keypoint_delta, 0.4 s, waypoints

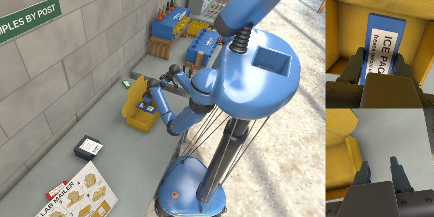R 77 1056 1293, -38 91 19, 46 0 89, 40. L -10 1093 1112, -13 99 6, 42 0 91, 58. Base. Camera 1207, 7 70 71, 100 -9 0

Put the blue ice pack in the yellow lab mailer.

R500500500 L498533501497500497501500505 B500500500
